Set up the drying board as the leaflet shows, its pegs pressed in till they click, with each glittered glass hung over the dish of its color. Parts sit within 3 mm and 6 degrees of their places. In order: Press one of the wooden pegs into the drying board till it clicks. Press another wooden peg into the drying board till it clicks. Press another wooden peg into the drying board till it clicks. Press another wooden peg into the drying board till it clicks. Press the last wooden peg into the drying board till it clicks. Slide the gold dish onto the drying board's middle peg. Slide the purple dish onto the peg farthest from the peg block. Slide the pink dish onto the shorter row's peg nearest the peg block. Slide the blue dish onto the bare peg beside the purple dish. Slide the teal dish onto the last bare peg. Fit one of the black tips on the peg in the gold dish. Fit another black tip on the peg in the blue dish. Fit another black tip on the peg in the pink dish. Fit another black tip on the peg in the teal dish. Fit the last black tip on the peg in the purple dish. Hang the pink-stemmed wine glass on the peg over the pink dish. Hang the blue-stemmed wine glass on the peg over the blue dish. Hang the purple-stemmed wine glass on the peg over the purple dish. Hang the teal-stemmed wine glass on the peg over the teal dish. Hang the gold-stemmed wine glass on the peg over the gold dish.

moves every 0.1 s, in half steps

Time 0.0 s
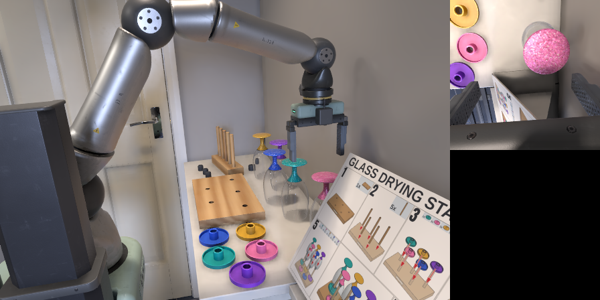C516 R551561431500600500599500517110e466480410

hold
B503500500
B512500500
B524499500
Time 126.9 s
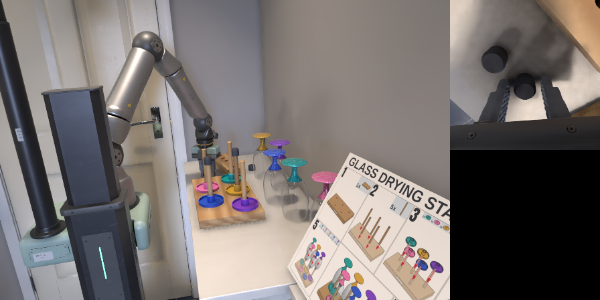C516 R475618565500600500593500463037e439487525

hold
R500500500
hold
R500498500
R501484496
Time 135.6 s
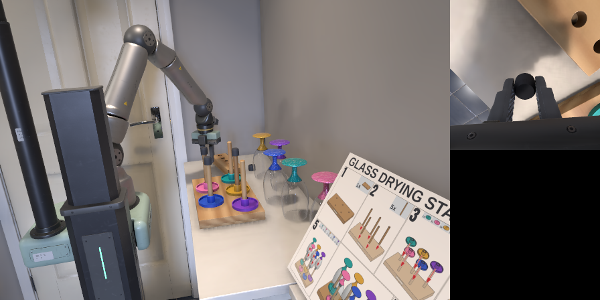C516 R478602568500600500593500463024e435482520

R540418442
R540418442
R540418442
R540418440
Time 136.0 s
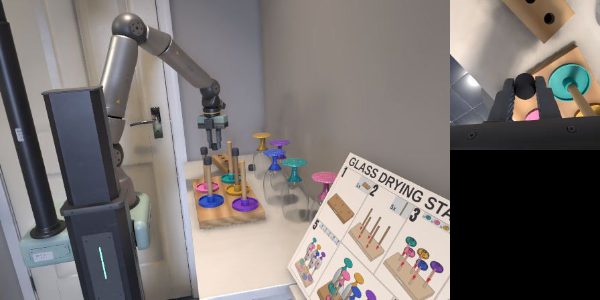C516 R486584554500600500593500463024e431475506

R540418440
R542420440
R539424444
R539430445
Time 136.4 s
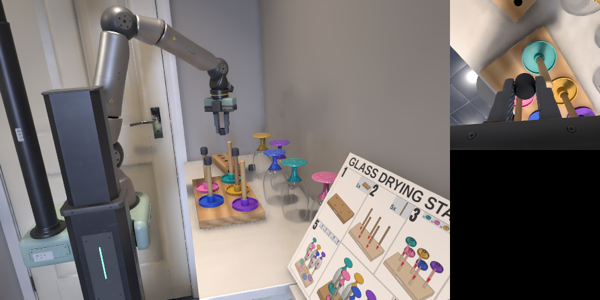C516 R495566541500600500593500463024e427471496

R532452452
R521482467
R513498482
hold
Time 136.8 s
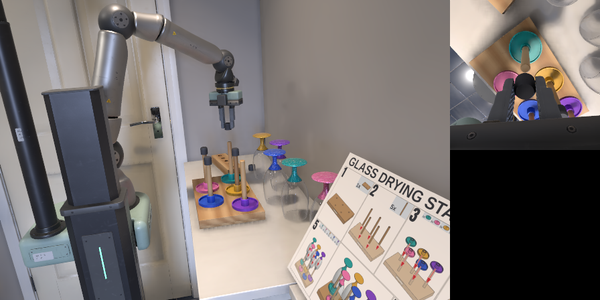C516 R500562535500600500593500463024e427470493

hold
hold
R500500500
R500502500
R500516500
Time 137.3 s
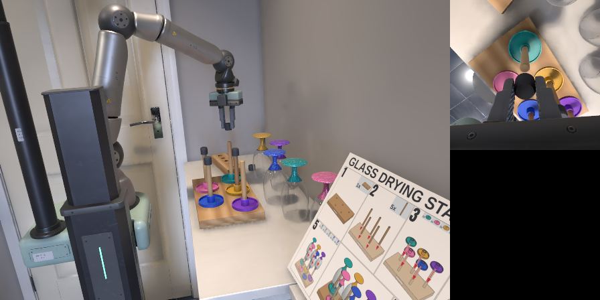C516 R500562535500600500593500463024e427470493

R500532502
R502544502
R500548502
R500538500
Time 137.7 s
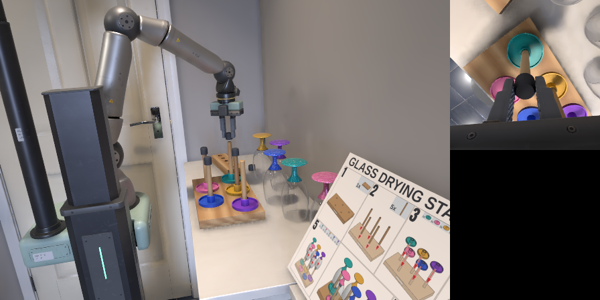C516 R500572535500600500593500463024e429471495

R500524500
R500520500
R500520500
R500518500
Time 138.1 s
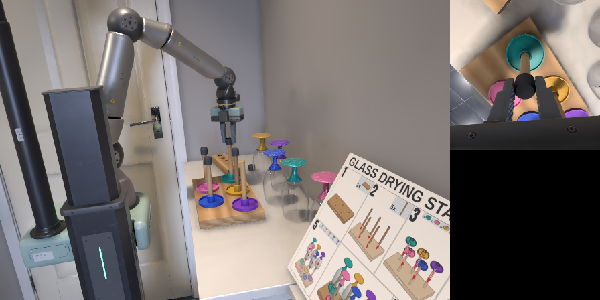C516 R500576535500600500593500463024e431472497

R500518500
R498512500
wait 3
R500500500
hold
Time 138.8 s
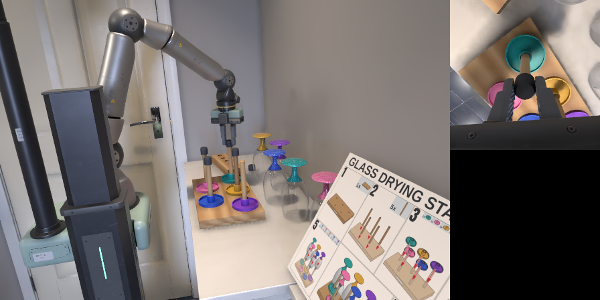C516 R499578535500600500593500463024e432473497

hold
hold
R500500500500500500513
hold
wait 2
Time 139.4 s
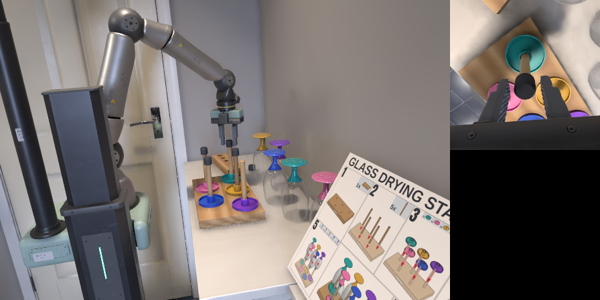C516 R499578535500600500593500463037e432473497

R500494500
R500480500
R503464505
R511448520498500502500
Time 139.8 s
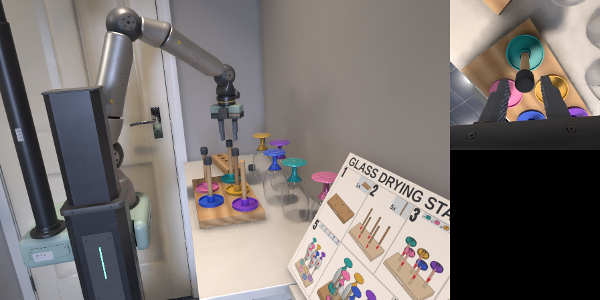C516 R500572536500600500593500463037e430472496

R522446542493500503500
R536466568491500503500
R545490586489500504500
R548506593487500506500
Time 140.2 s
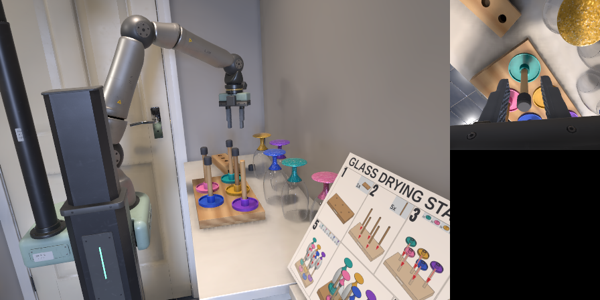C516 R508566552497600492593500463037e437477506

R548518593487500504500
R546532590489500504500
R544548582491500505500
R538568569491500503500
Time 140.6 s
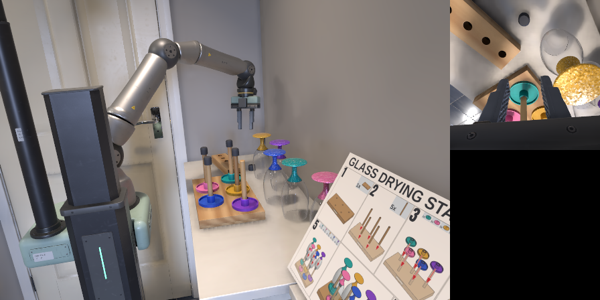C516 R518574571493598484593501463037e451493524

R526584553494500501500
R517600533
R508606515500500500500
R503602505
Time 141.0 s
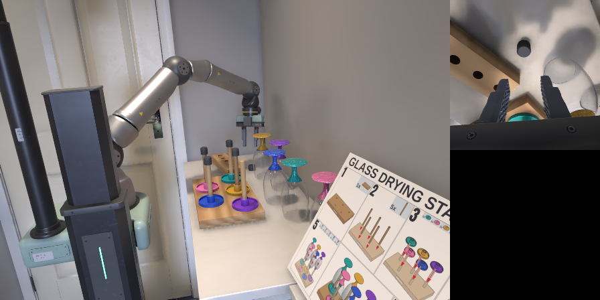C516 R521596577492598481593500463037e459508534

R500588502
R500564500
R500538500
R500518498
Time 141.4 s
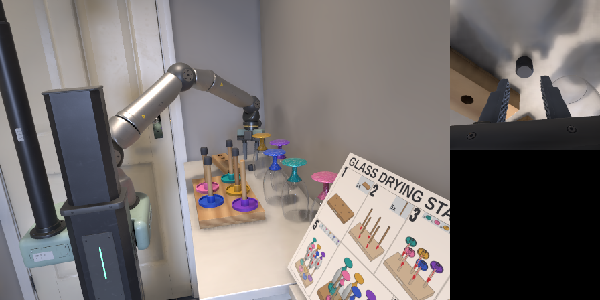C516 R521608577492598482593500463037e461513536

hold
hold
hold
R500508500
R500520500
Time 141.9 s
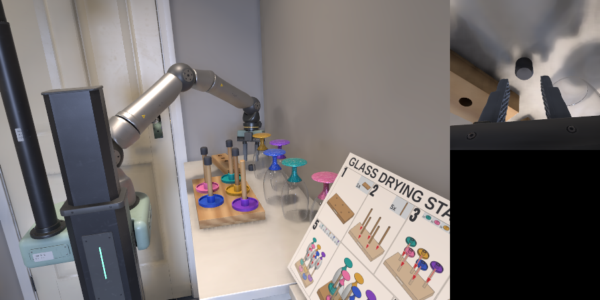C516 R521610577492598482593500463037e461514536

R500534500
R500538500
R500534500
R500524502
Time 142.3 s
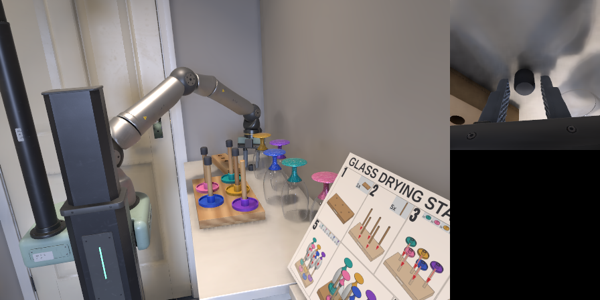C516 R521617577492598482593500463037e463517538

R500514500
R500504500
hold
R500500500500500500463
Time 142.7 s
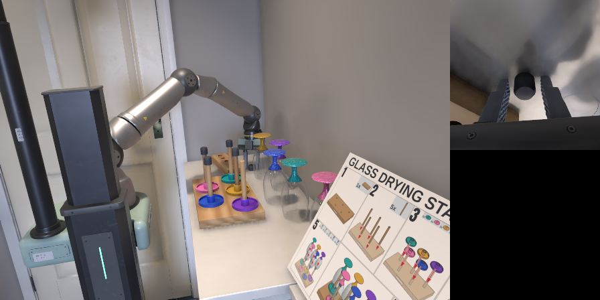C516 R521618577492598482593500463037e463518538

hold
hold
hold
R500496500
R500484500
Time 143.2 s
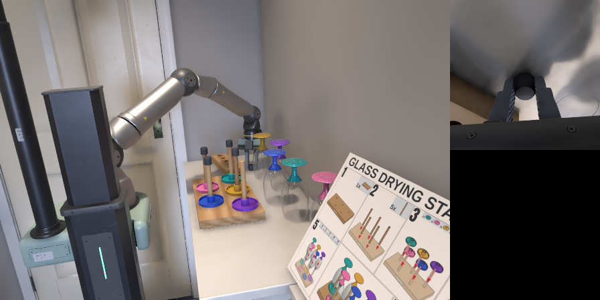C516 R521618577492598482593500463023e463518538

R500466500
R500442500
R500418500
R500404500
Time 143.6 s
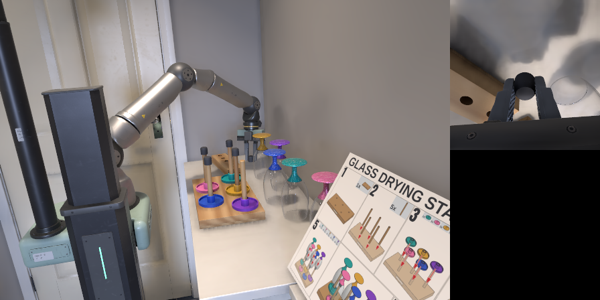C516 R521606577493598482593500463023e461512536

R500398500
R499398494
R498400486
R497406467500502500500
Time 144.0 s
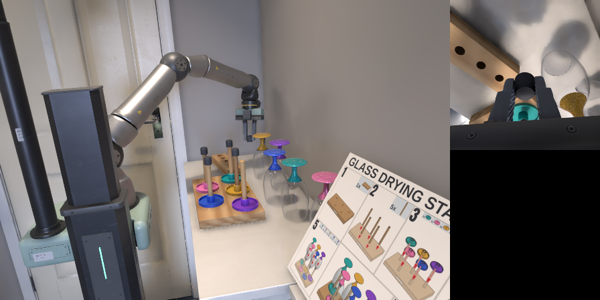C516 R521583576493598482593500463023e457503531

R494416448500504500500
R489434427500506502500
R488452413498506502500
R487470403498508500500
